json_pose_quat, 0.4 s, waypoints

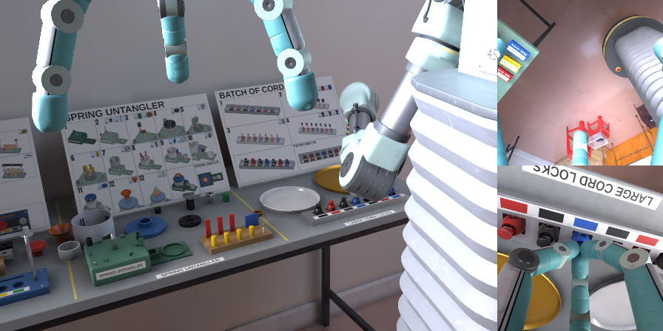R 119 -511 49, 0 -1 -100, 100 3 0, 3, tips 0 -10 146, 8 5 145, -8 5 145. L 538 264 496, 0 0 -100, 0 -100 0, 142, tips 0 82 147, 71 -41 147, -71 -41 147. Base. Camera 536 581 553, -12 -93 -34, -99 15 -5
{"right": {"position": [0.119, -0.511, 0.049], "rotation": [0.005, 0.697, 0.717, -0.004], "gripper": 0.003, "thumb": [0.000, -0.010, 0.146], "index": [0.008, 0.005, 0.145], "middle": [-0.008, 0.005, 0.145]}, "left": {"position": [0.538, 0.264, 0.496], "rotation": [0.001, 1.000, 0.000, -0.001], "gripper": 0.142, "thumb": [0.000, 0.082, 0.147], "index": [0.071, -0.041, 0.147], "middle": [-0.071, -0.041, 0.147]}, "base": [0.000, 0.000, 0.000]}

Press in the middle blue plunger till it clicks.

{"right": {"position": [0.112, -0.514, 0.072], "rotation": [0.000, 0.700, 0.714, -0.003], "gripper": 0.000, "thumb": [0.000, -0.004, 0.143], "index": [0.001, 0.000, 0.142], "middle": [-0.002, 0.002, 0.142]}, "left": {"position": [0.539, 0.260, 0.497], "rotation": [0.000, 1.000, 0.000, -0.001]}}
